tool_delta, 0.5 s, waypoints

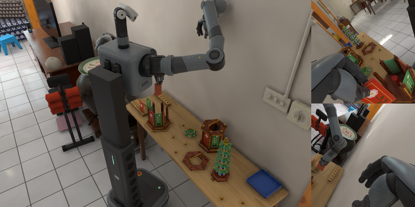R 271 595 1515, 1 100 0, -44 0 90, 38, tips 17 20 123, 26 74 125, 6 74 124, -13 40 67. L -26 1031 1670, 1 100 -7, -48 6 87, 0, tips 16 -40 124, 24 -55 125, 6 -55 125, -14 -42 56. Base. Camera 1345, -3 59 80, 100 4 0

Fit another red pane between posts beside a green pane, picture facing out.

R500500499499499499499t500500500i500500500m500499500r500500500 L535455514504502556500t502484494i499509497m500507496r500500500 B501500500
